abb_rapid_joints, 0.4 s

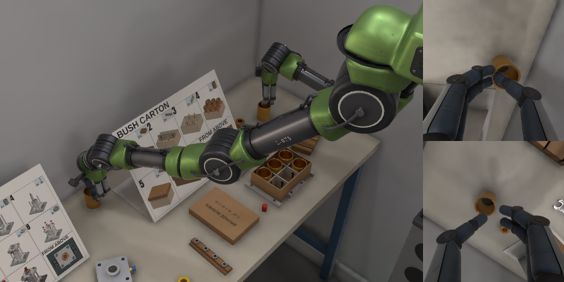R joints -7 14 86 -33 -72 -130, 615 -214 106, 4 -4 -100, -76 65 -6, 19, tips 0 -19 145, 12 18 147, -12 18 146. L joints 22 39 39 20 -38 151, 719 447 61, 5 0 -100, 100 7 5, 0, tips 0 7 145, 12 -6 146, -12 -6 146. Torso joints 752. Base. Camera -241 997 1249, 50 -54 -68, -73 -69 2
T_ROB_R: MoveAbsJ [-7.4,14.3,86.3,-32.6,-71.6,-129.6], vmax, fine, tool0;
T_ROB_R: g_MoveTo 19.2;
T_ROB_R: Set_thumb [0.0,-18.6,145.0];
T_ROB_R: Set_index [11.5,17.9,146.8];
T_ROB_R: Set_middle [-11.5,17.6,146.2];
T_ROB_L: MoveAbsJ [21.7,39.4,38.8,19.7,-38.0,151.4], vmax, fine, tool0;
T_ROB_L: g_MoveTo 0.0;
T_ROB_L: Set_thumb [0.0,7.1,144.9];
T_ROB_L: Set_index [11.5,-6.3,145.9];
T_ROB_L: Set_middle [-11.5,-6.3,146.5];
Set_torso [752.4];
Set_base [0.0,0.0,0.0];

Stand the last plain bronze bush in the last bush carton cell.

T_ROB_R: MoveAbsJ [-7.4,14.2,86.5,-32.6,-71.7,-129.6], vmax, fine, tool0;
T_ROB_R: g_MoveTo 19.6;
T_ROB_R: Set_thumb [0.0,-19.1,144.8];
T_ROB_R: Set_index [11.5,17.8,146.8];
T_ROB_R: Set_middle [-11.5,18.5,145.9];
T_ROB_L: MoveAbsJ [22.3,33.1,61.0,16.7,-53.9,155.4], vmax, fine, tool0;
T_ROB_L: Set_thumb [0.0,-10.0,135.9];
T_ROB_L: Set_index [11.5,5.7,139.9];
T_ROB_L: Set_middle [-11.5,8.7,139.4];
Set_base [0.1,-0.1,0.0];
